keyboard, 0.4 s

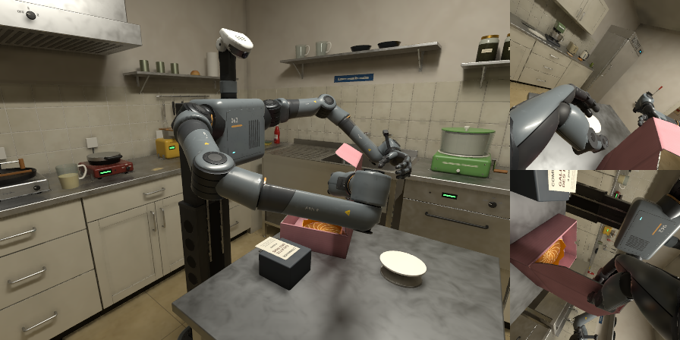R 280 269 741, 60 34 72, -77 0 64, 0, tips 17 39 123, 24 53 123, 6 53 125, -13 53 121. L 503 254 961, -78 26 -57, -59 -1 81, 48, tips 17 -14 124, 26 -79 125, 6 -79 125, -15 -79 121. Base. Camera 512, 0 26 97, 100 1 0

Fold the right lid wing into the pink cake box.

R> a7 r1 w5 e18 middle 0 -1 -1 ring 0 -1 -1 L> x1
